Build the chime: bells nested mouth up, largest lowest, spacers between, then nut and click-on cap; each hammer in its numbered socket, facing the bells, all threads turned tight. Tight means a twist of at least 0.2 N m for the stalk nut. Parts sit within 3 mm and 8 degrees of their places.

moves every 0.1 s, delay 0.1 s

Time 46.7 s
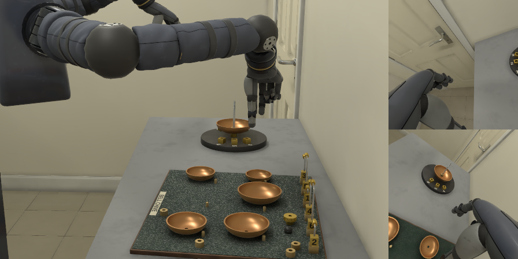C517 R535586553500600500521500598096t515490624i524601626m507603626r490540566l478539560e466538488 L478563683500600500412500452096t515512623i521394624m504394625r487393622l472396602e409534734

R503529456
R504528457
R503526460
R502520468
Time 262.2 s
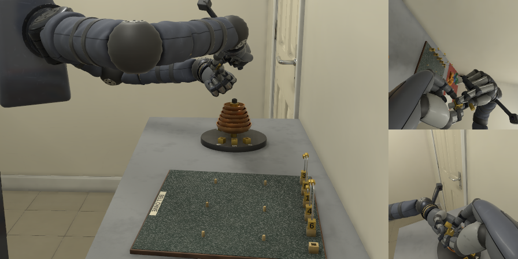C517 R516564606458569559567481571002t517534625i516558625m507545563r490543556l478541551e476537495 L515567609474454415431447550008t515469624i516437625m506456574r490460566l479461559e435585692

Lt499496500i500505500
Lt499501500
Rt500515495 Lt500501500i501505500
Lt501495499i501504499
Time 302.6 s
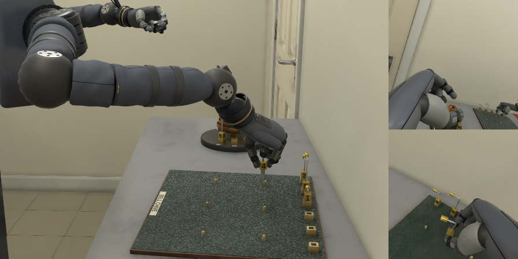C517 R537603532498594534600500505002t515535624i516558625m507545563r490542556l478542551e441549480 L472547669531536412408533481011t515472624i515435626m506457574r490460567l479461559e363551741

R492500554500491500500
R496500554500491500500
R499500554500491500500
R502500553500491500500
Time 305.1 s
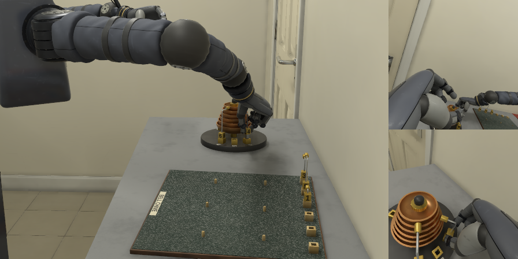C517 R537610616483594530589501546002t515535624i516558625m507545563r490543556l478542551e497540518 L472547669531536412408533481011t515472624i515435626m506457574r490460567l479461559e363551741

hold
hold
R500502500
R500504500
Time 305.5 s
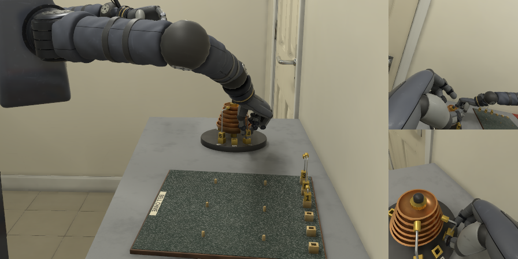C517 R537611616483594530589501546002t515535624i516558625m507545563r490543556l478542551e497540518 L472547669531536412408533481011t515472624i515435626m506457574r490460567l479461559e363551741

R500505500
R500505500
hold
hold
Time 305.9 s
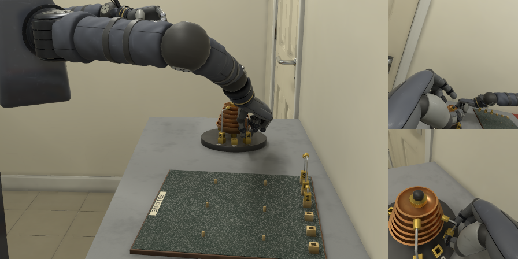C517 R537613616483594530589501546002t515535624i516558625m507545563r490543556l478542551e497541518 L472547669531536412408533481011t515472624i515435626m506457574r490460567l479461559e363551741

hold
Rt501507498i501493498
Rt500499500i500499500
Rt500498500i500501500
R500501500t500497500i500503500
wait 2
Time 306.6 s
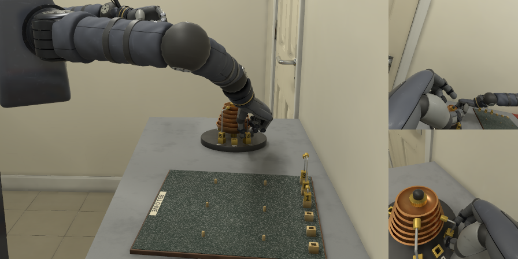C517 R537613616483594530589501546006t516532624i516560625m507545563r490543556l478542551e497541518 L472547669531536412408533481011t515472624i515435626m506457574r490460567l479461559e363551741

Rt500499500i500502500m500500502r500500503l500499501
Rt500499500m500499507r500500504l501498505
R501496497m500499505r500499504l500499504
R505490490i499501500m500498505r500498506l501499506e495492493
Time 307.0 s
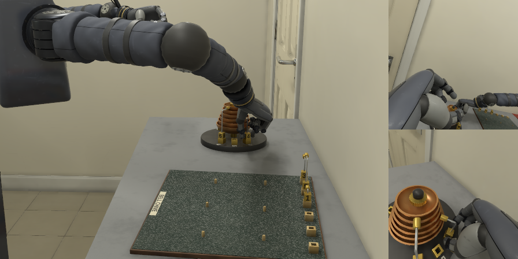C517 R537614615483594530589501546008t515530624i516563625m507544567r490543559l479540554e497541518 L472547669531536412408533481011t515472624i515435626m506457574r490460567l479461559e363551741

R509482482m500499504
R513475474r500498503l501499504
R513473466499502501500r500500502l500500502
R510474459499504500500m499500502r500500501l500500501
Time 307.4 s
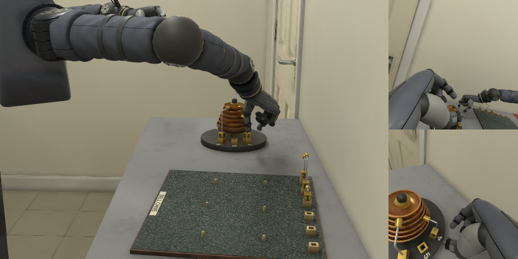C517 R541605607483594530589501546008t515530624i515564625m507542571r490540565l479539559e494537513 L472547669531536412408533481011t515472624i515435626m506457574r490460567l479461559e363551741

R506478454498506500500m499501502r500500501
R503483451498508500500
R502485450498510499500m500501501
R501487449497510499500m500501501
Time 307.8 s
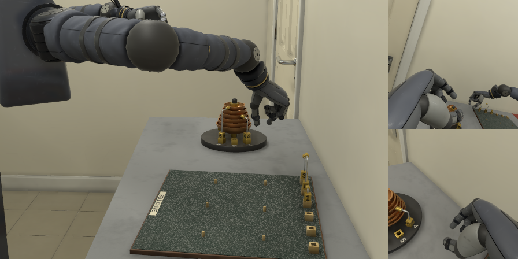C517 R544597587487595530593502536009t515530624i515564625m506543573r490540566l479539560e483538501 L472547669531536412408533481011t515472624i515435626m506457574r490460567l479461559e363551741

R501488449497510500500
R501491449497510500500
R502494449498510500500
R502497449498510499500e470513486
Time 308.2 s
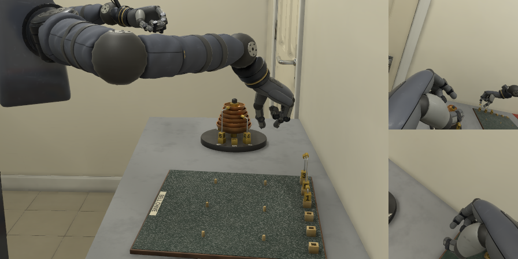C517 R545592565492596528598502522009t515530624i515564625m506544574r490540566l479539560e469541490 L472547669531536412408533481011t515472624i515435626m506457574r490460567l479461559e363551741

R501501448497510499500e473513488
R501503448497510500500e475511490
R502506448497510500500e477510492
R502509449497510499500
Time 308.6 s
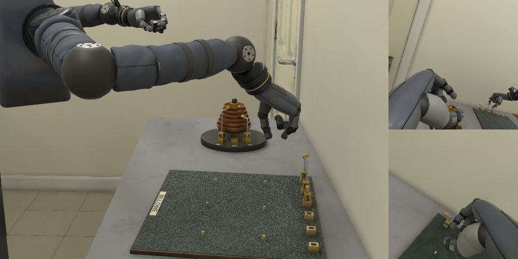C517 R546592543497597525600502507009t515530624i515564625m506544574r490540566l479539560e457546484 L472547669531536412408533481011t515472624i515435626m506457574r490460567l479461559e363551741

R502511450497510499500
R502512450498510500500
R509514455498509500500
R520516466498507499500
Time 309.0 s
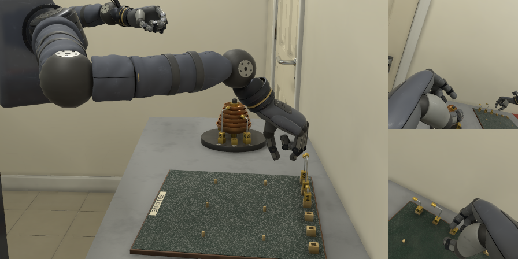C517 R548597521501597523600501492009t515530624i515564625m506544574r490540566l479539560e449549482 L472547669531536412408533481011t515472624i515435626m506457574r490460567l479461559e363551741

R527516480498504499500
R526513492
R518508499
hold
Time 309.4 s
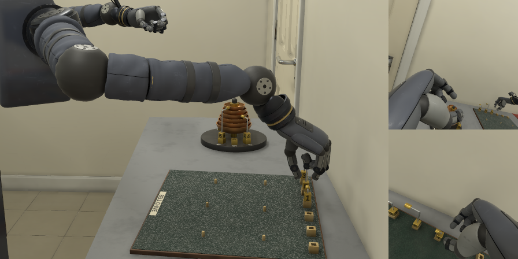C517 R558603514503598521599500488009t515530624i515564625m506544574r490540566l479539560e455547484 L472547669531536412408533480011t515472624i515435626m506457574r490460567l479461559e363551741

hold
R499499500
hold
R501504502
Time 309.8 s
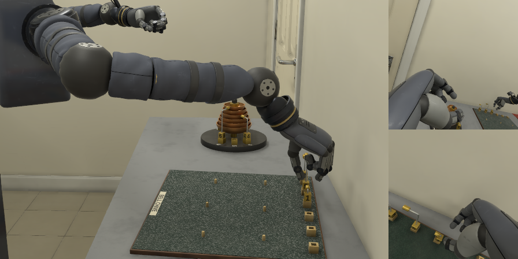C517 R559603514503598521599500487009t515530624i515564625m506544574r490540566l479539560e457546484 L472547669531536412408533481011t515472624i515435626m506457574r490460567l479461559e363551741

R501512503
R500518504
R499521504
R500519504
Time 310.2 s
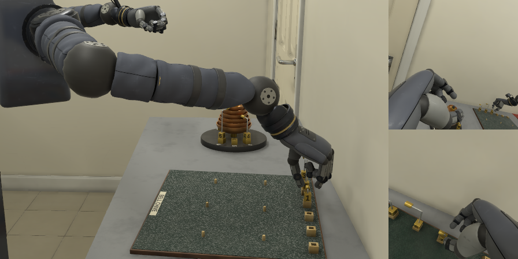C517 R559609515503598520599500487009t515530624i515564625m506544574r490540566l479539560e458545485 L472547669531536412408533481011t515472624i515435626m506457574r490460567l479461559e363551741

R500515503
R500509503
R500504501
hold
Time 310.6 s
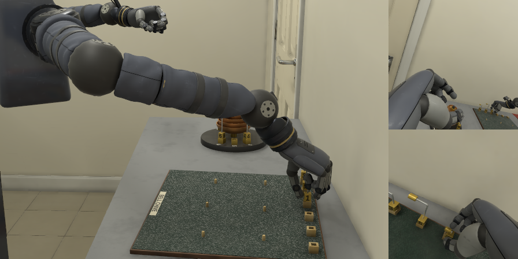C517 R559615517503598520599500487009t515530624i515564625m506544574r490540566l479539560e460545486 L472547669531536412408533481011t515472624i515435626m506457574r490460567l479461559e363551741

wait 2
Rt500504500i501495500
hold
Rt499504500i500495500
Rt499499500i500495500
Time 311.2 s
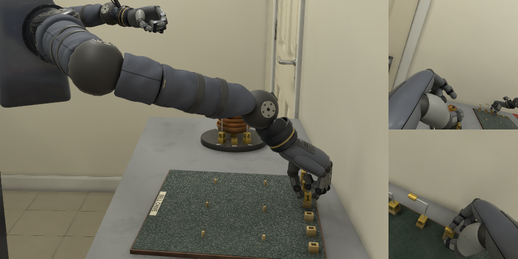C517 R559615516503598520599500487005t516532624i516561625m506544574r490540566l479539560e460545486 L472547669531536412408533481011t515472624i515435626m506457574r490460567l479461559e363551741

Rt500501500i500498500
Rt501507498i501495498m500500499r500500499l500500499
Rt502513496i502491496m500500497r500500497l500500497
Rt502516495i502487495l501500497
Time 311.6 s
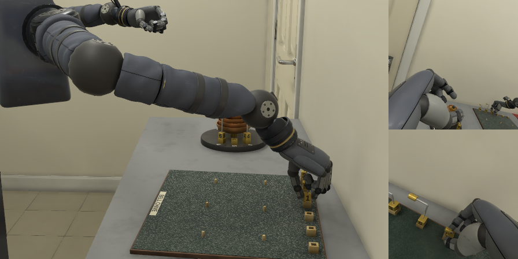C517 R559615516503598520599500487004t515532625i516558626m506544574r490540566l479539559e460545486 L472547669531536412408533481011t515472624i515435626m506457574r490460567l479461559e363551741

Rm500500497r500500497
Rm500500497r500500497l501501498
Rm500500497l500500498
Rm500500497r500500497l500500498
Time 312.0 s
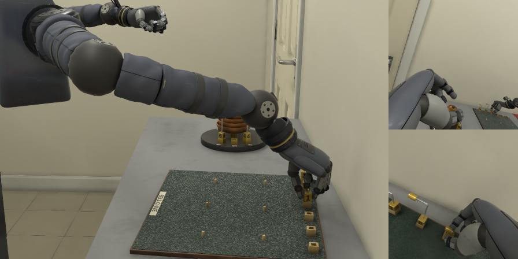C517 R559615516503598520599500487002t515534624i516558625m506544570r490540562l479539556e460545486 L472547669531536412408533481011t515472624i515435626m506457574r490460567l479461559e363551741

Rm500500497l500500498
R500497500m500500497r500501497l500501498
R500491500e496503499
R496485500m500500497l500501498e492506497
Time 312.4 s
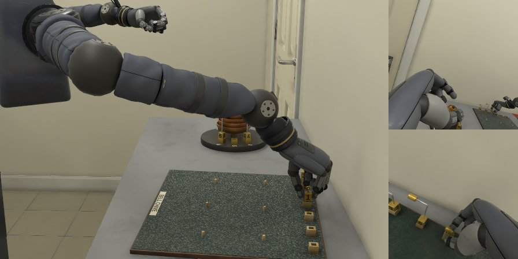C517 R559614516503598520599500487002t515534624i516558625m506544566r490541558l479540553e460545486 L472547669531536412408533481011t515472624i515435626m506457574r490460567l479461559e363551741

R489482501r499501498e486508495
R479479505501499500500
R469475512502497500500
R468474522504493501500 L503502498498501502500
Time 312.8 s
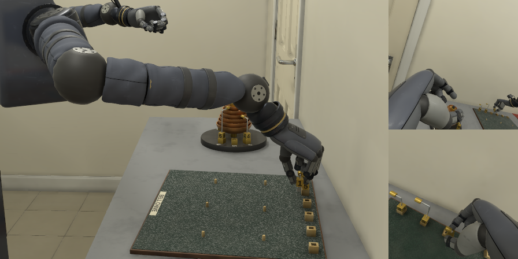C517 R553606518503598521599500488002t515534624i516558625m506544564r490542556l478541551e454548483 L472547669531536412408533481011t515472624i515435626m506457574r490460567l479461559e363551741

R474475535507489501500 L511507493496503506500
R481478544509486501500m500501499r500502499l500501500 L521513488492506511500
R485480547510485501500e500503500 L530518483489509515500
R485481548511485501500e503504501 L534522480487511517500
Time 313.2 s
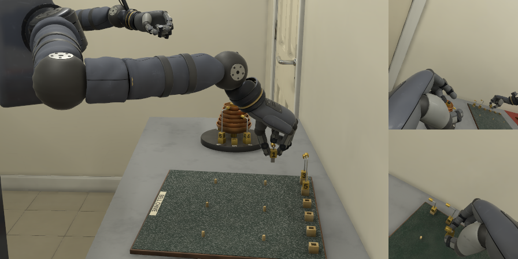C517 R542595533498595531600501505002t515534624i516558625m506545563r490543556l478542551e446550481 L477551665522531407403521484011t515472624i515435626m506457574r490460567l479461559e371553742

R484480548511485501500e507502502 L534522478486511518500
R484479547510484500500e509499502 L533522478486511518500
R484479547510484500500e512498503 L533522478487511519500
R485480548511485500500e515495504 L533523478487511519500
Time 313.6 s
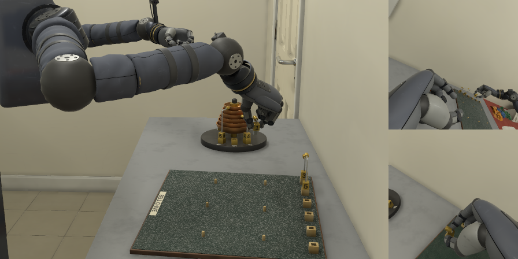C517 R535587554489590543596499527003t515534624i516558625m506545563r490543555l478542551e449551482 L491559656499513401400493500011t515472624i515435626m506457574r490460567l479461559e392564737

R485480548511485501500e516494504 L533523478487510518500
R484480547510485501500e519495506 L533523477486510518500
R485479547510485500500 L533522477486511518500e543522461
R485480548510485500500 L533523477487511518500e542522455
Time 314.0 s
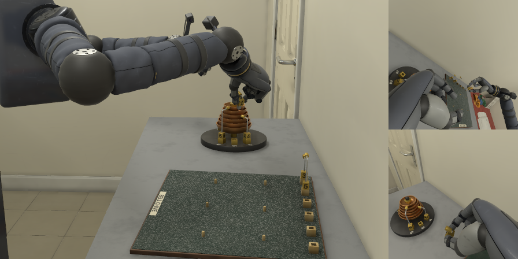C517 R527578574478582552588494547003t515534624i516558625m506545563r490543555l478542551e456549484 L505568646482490402407469520011t515472624i515435626m506457574r490460567l479461559e412573725

R485480548510485500500 L533524477487510518500e541520449
R485481547510485501500 L531521474487510518500e540512446
R485481545510486501500 L527517468487510518500
R487483539509488500500 L517506461490508514500
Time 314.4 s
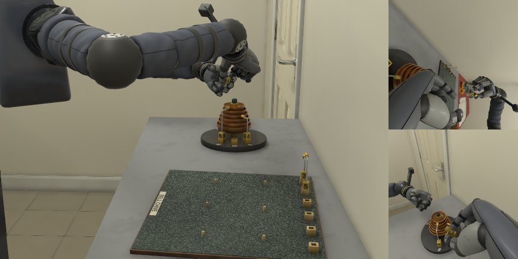C517 R520569595465574557576487564003t515534624i516558625m506545563r490543555l478542551e467543489 L518576636472464411423453543011t515472624i515435626m506457574r490460567l479461559e430581704

R489487530507491500500 L502492456495504508500
R493491519504494500500 L492484461498501504500
R496495509 L489484471
R499499502501500500500 L493490482500500500500
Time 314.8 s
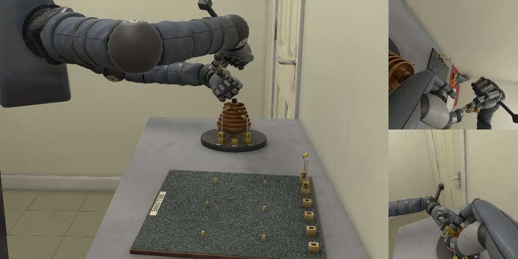C517 R516564606458569558567481572003t515534624i516558625m506545563r490543555l478542551e476537495 L519573619472454416432448551011t515472624i515435626m506457574r490460567l479461559e437582692

L497496492
hold
hold
hold
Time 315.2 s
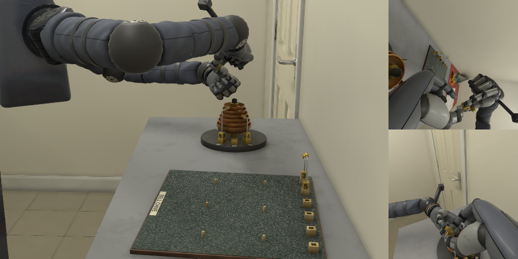C517 R516564606458569559568481571003t515534624i516558625m506545563r490543555l478542551e476537495 L518571616471454416432448551011t515472624i515435626m506457574r490460567l479461559e437582692

hold
L498496492
L496492484e501497501
L494490481501500500500
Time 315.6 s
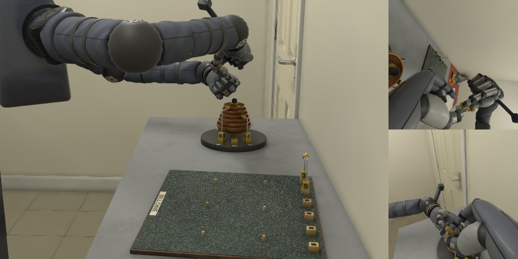C517 R516564606458569559568481571003t515534624i516558625m506545563r490543555l478542551e476537495 L517570614472454416431448551011t515472624i515435626m506457574r490460567l479461559e437582692

L495491485
L497495492
hold
hold
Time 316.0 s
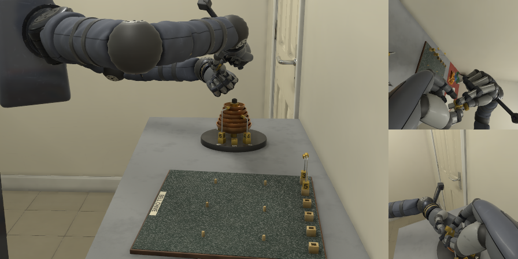C517 R516564606458569559568481571003t515534624i516558625m506545563r490543555l478542551e476537495 L516567609472455415431448551011t515472624i515435626m506457574r490460567l479461559e437581692

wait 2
Lt500496500i500505500
hold
Lt500496500i500506500
Lt500496500i500506500
Lt500501500i500506500
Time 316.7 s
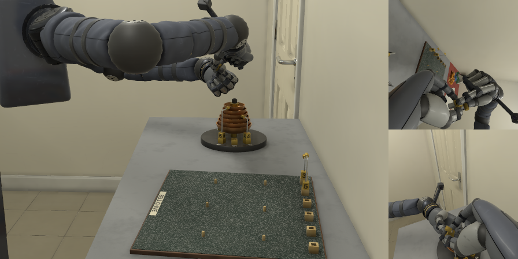C517 R516564606458569559568481571003t515534624i516558625m506545563r490543555l478542551e476537495 L516567609472455415431448551005t515469624i516440626m506457574r490460567l479461559e437581692

Lt500499500i500503499
Lt501493498i501507497m500500499r500500498
Lt501487496i502511495m501500497r500500497l500500497
Lt501485495i502514495r500500497
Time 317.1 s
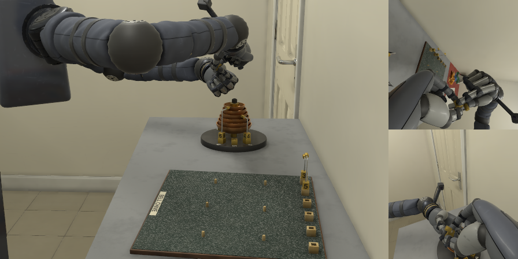C517 R516564606458569559568481571003t515534624i516558625m506545563r490543555l478542551e476537495 L516567609472455415431448551004t515468624i516443626m506456574r490460566l479461559e437581692

Lm500500497r500500497
Lm500500497r500500497l501499498
Lt502487496m500500497r500500497l501499498
Lm500500497r500500497l501499498
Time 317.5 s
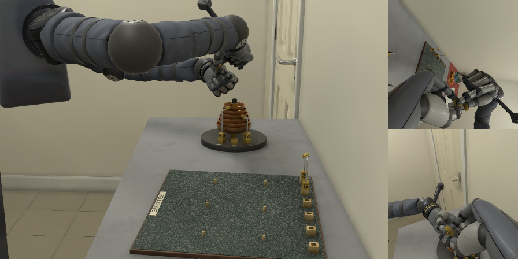C517 R516564606458569559568481571003t515534624i516558625m506545563r490543555l478542551e476537495 L516567609472455415431448551002t515467624i516443626m506456570r490460562l479460556e437581692

Lm500500497r500499497l500500498
hold
Rt500507498i501493498 Lm500500497r500499497l500500498
Rt500499500i500499500
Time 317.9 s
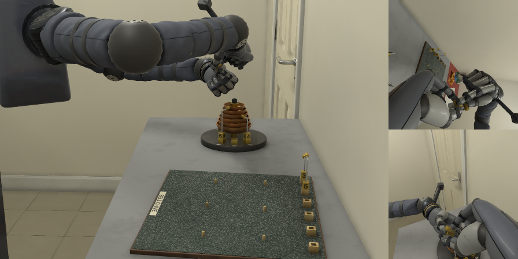C517 R516564606458569559568481571003t515534624i516558625m506545563r490543555l478542551e476537495 L516567609472455415431448551002t515467624i516443626m507456567r490459559l479460553e437581692

Rt500498500i500501500 Lm500500497r500499498l500499498
Rt500497500i500503500
Rt500497500i499504500
Lm500499499r499498499l500499500
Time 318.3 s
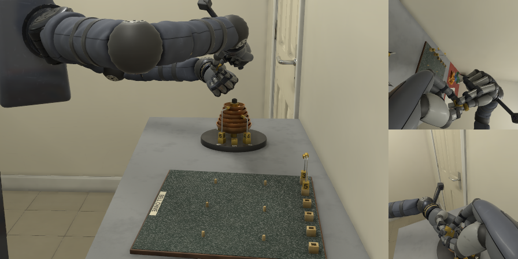C517 R516564606458569559568481571006t515532624i516560625m506545563r490543555l478542551e476537495 L516567609472455415431448551002t515467624i516443626m507456563r490458556l478459551e437581692

Rt500498500i500503500m500500502r500499502l500499501
Rm500498507r500498506l501498505
Rm500499504r500498504l500499503
Rm500499506r500497504l501499505
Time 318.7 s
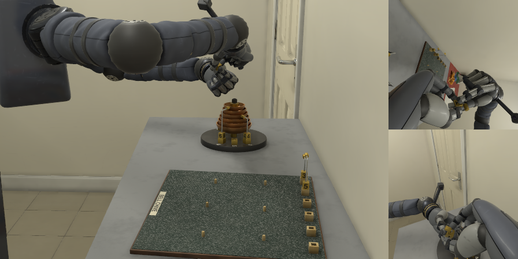C517 R516564606458569559568481571010t515529624i515564626m506544566r490542558l478541553e476537495 L516567609472455415431448551003t515467624i516443626m507455563r489457556l478458551e437581692

Rm500501504r500498504l501499504
hold
R502496497m500500502r500500502l500500502
R505489492m500499503r500500502
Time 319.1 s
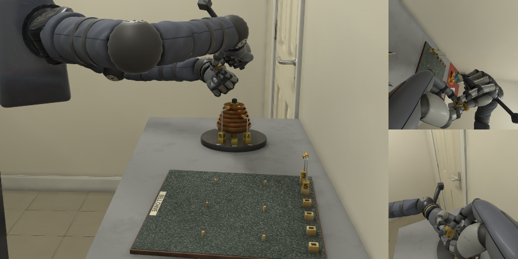C517 R516564606458569559568481571011t515529624i516565626m506544571r490539564l479539558e476537495 L516567609472455415431448551003t515467624i516443626m507455563r489457556l478458551e437581692

R509484487499501501500m500500502
R511481485498503504500m500500501r500501501
R510484487495506508500r500501501
R507489493491510513500
